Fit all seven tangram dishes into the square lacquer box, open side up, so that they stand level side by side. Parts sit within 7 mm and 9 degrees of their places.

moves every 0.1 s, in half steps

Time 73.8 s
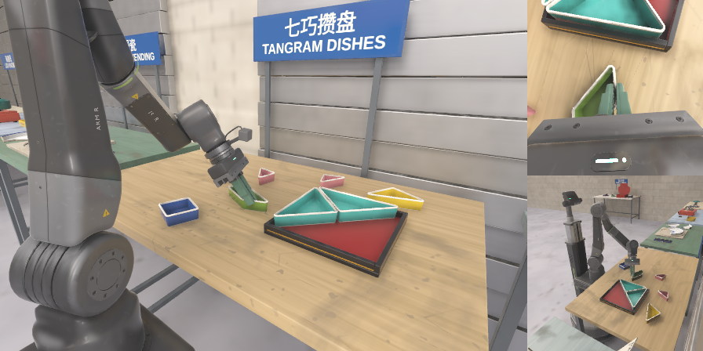C520 R495578408552585493472509404004e435465353

hold
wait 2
R500488500
R502472499
R503448495500500500500
R510430487
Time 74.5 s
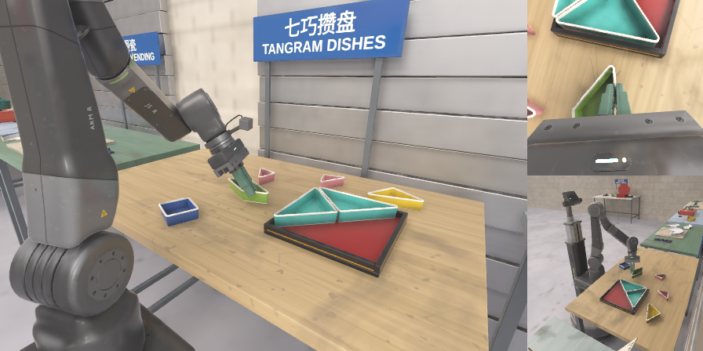C520 R495570407551585493472508404003e434465348

R532436466500494500500
R556456445500488500500
R568476432500480500500
R570492428500474497500
R572498426500470497500
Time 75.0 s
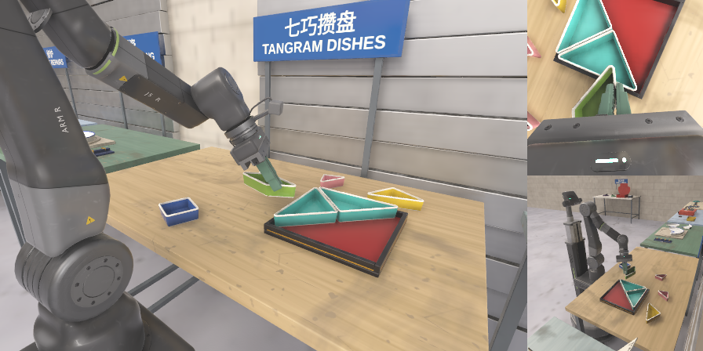C520 R512562390552586502490508401003e429464333

R572500426500468500500
R573500428500470500500
R571502429500472497500
R564508436499480498500
R556512445499488498500
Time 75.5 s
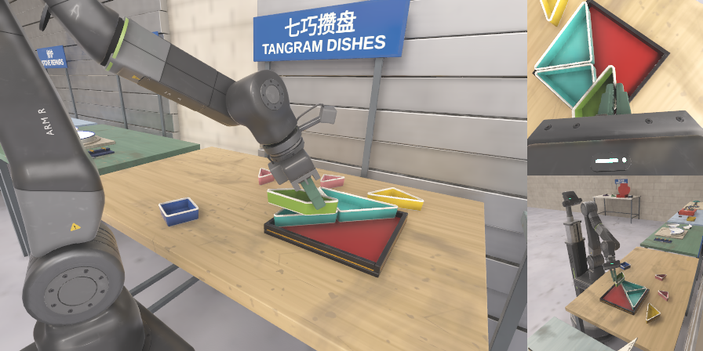C520 R530563371550585515514509401003e427464335

R537518463500494500500
R518518481
R505510493
R500504500
hold
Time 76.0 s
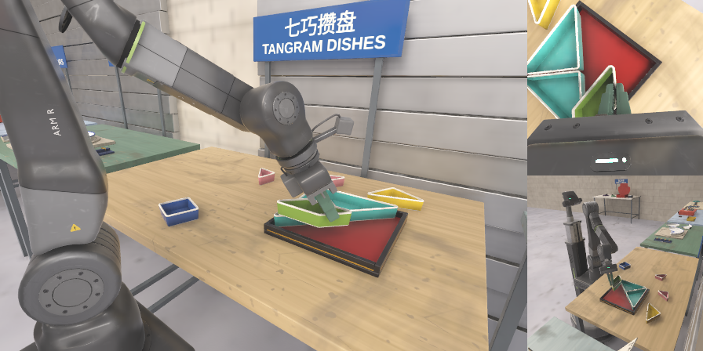C520 R534566367550585515516509402003e432464338

hold
R497506500
R497514500
R497522500
R498526501
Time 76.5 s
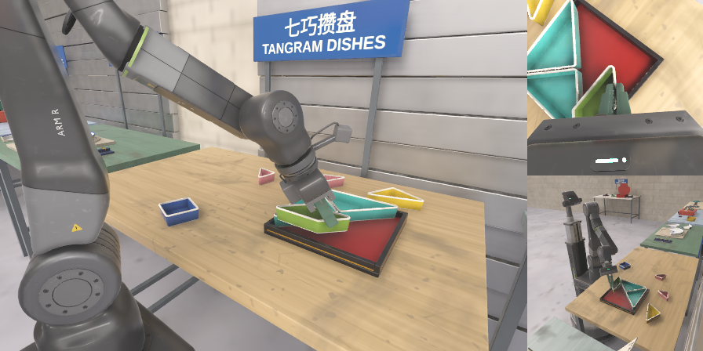C520 R534570367550585515516509402003e434464339

R498524501
R498522501
R498518501
R499516498
R499508498
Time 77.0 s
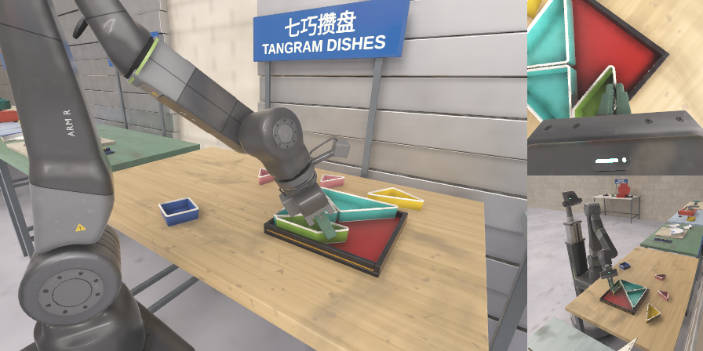C520 R534576367550585515516509402003e438465341

hold
hold
R498498501500500500516
hold
hold
R500500500
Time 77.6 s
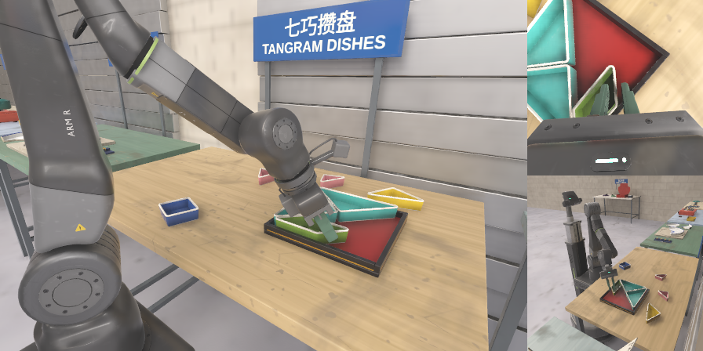C520 R534576367550585515516509402019e438465341

hold
hold
hold
R493490498
R485478497
R473458499
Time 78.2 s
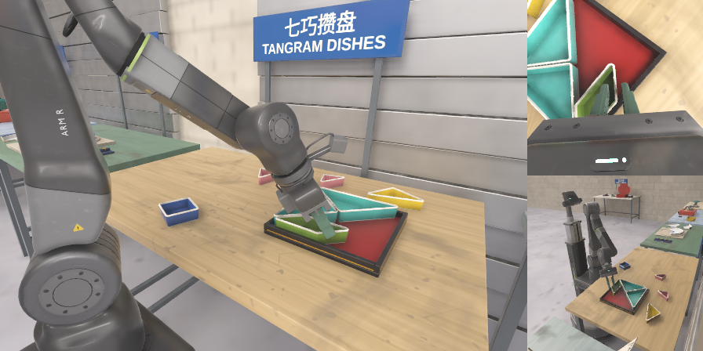C520 R532573367550585515516509402019e435464340

R464444506500498500500
R456448535500494500500
R454464568500492500500
R460480587500488500500
R466492595500484500500
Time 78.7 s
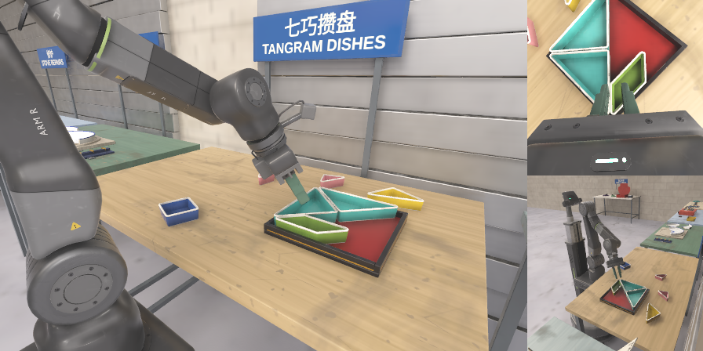C520 R521562382549585519523508403019e424465332

R468500598500480500500
R468502600502476499500
R468502600502474499500
R468500600500474500500
R468502600500474500500
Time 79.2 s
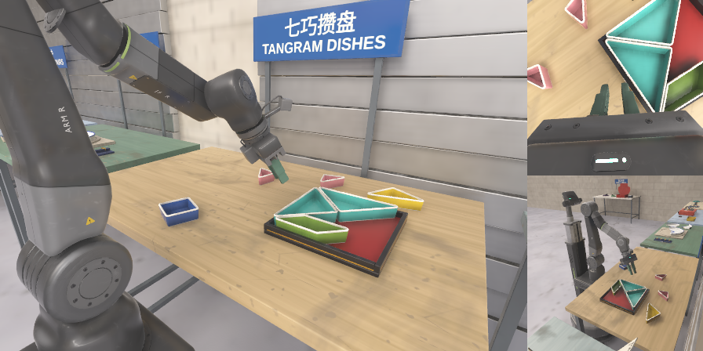C520 R512562409544585529544507411019e430464336

R471502601503474500500
R471502601503474500500
R470502599502476499500
R470502599502480499500
R473506597500484500500
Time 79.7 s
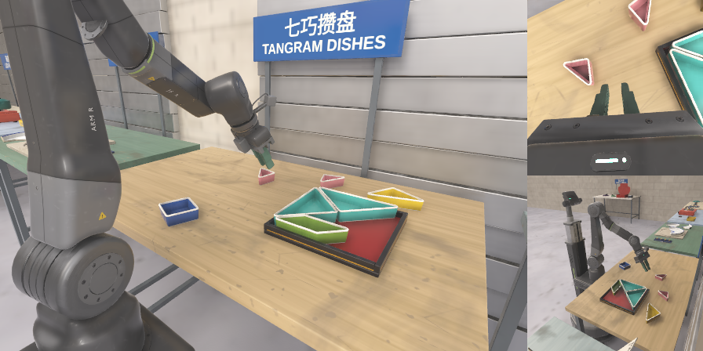C520 R504562437538584538562508422019e436465348

R480514586500488500500
R488520574
R496520549503496500500
R502518524
R502510506
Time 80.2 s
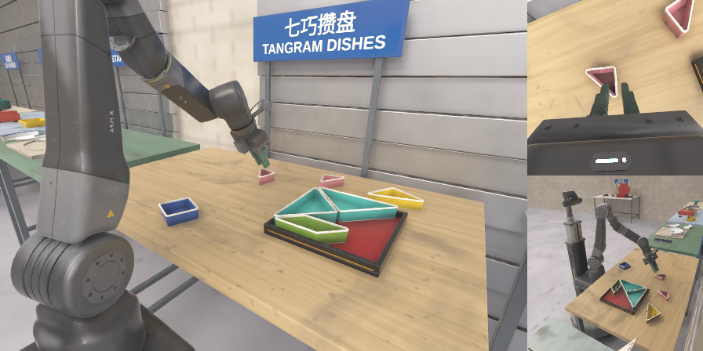C520 R502567451536584540566508425019e440467362

hold
hold
R502498499
hold
R500502500
R504510502
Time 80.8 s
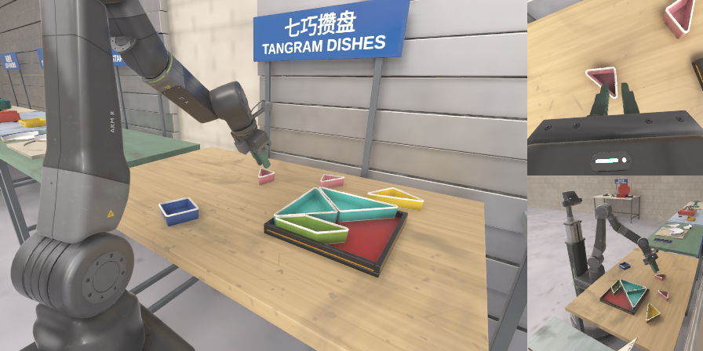C520 R502568452536584541566508425019e441468363

R509522508
R515534516500502500500
R517536517
R516532513
R512524511
